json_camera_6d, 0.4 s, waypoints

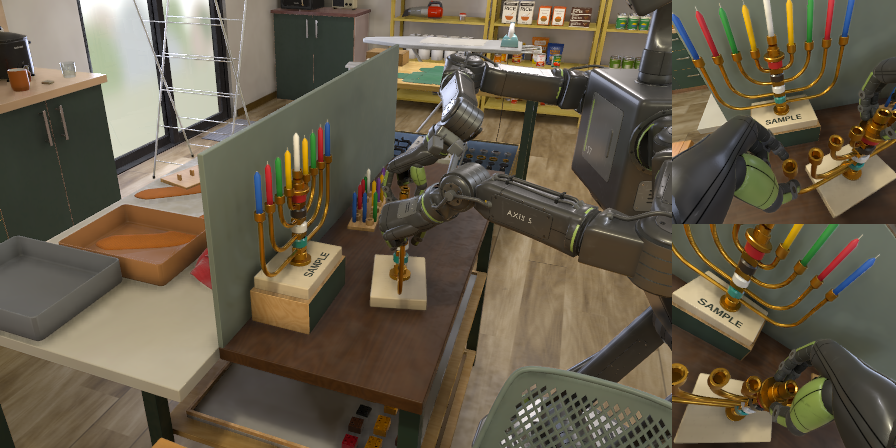R 146 -46 1233, 1 89 45, -89 -20 41, 25, tips 13 27 124, 24 67 125, 7 68 125, -10 43 56, -22 41 51. L 127 27 1089, 12 55 82, 97 10 -21, 16, tips 15 -25 124, 15 -68 126, 7 -45 64, -10 -43 57, -22 -42 52. Base. Camera 1542, 0 -89 -45
{"right": {"position": [0.146, -0.046, 1.233], "rotation": [-0.452, 0.406, -0.795, -0.892, -0.200, 0.405], "gripper": 0.025, "thumb": [0.013, 0.027, 0.124], "index": [0.024, 0.067, 0.125], "middle": [0.007, 0.068, 0.125], "ring": [-0.010, 0.043, 0.056], "little": [-0.022, 0.041, 0.051]}, "left": {"position": [0.127, 0.027, 1.089], "rotation": [0.201, -0.826, 0.526, 0.972, 0.103, -0.210], "gripper": 0.016, "thumb": [0.015, -0.025, 0.124], "index": [0.015, -0.068, 0.126], "middle": [0.007, -0.045, 0.064], "ring": [-0.010, -0.043, 0.057], "little": [-0.022, -0.042, 0.052]}, "base": [0.000, 0.000, 0.000]}

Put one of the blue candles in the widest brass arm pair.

{"right": {"position": [0.146, -0.057, 1.228], "rotation": [-0.452, 0.406, -0.794, -0.892, -0.199, 0.406], "gripper": 0.027, "thumb": [0.014, 0.025, 0.124], "index": [0.024, 0.067, 0.126], "middle": [0.007, 0.068, 0.125], "ring": [-0.010, 0.042, 0.060], "little": [-0.022, 0.040, 0.056]}, "left": {"position": [0.127, 0.017, 1.083], "rotation": [0.202, -0.827, 0.525, 0.972, 0.104, -0.210], "gripper": 0.020, "thumb": [0.015, -0.023, 0.124], "index": [0.015, -0.071, 0.125], "middle": [0.007, -0.044, 0.074], "ring": [-0.010, -0.039, 0.065], "little": [-0.021, -0.040, 0.058]}, "base": [0.000, 0.000, 0.000]}
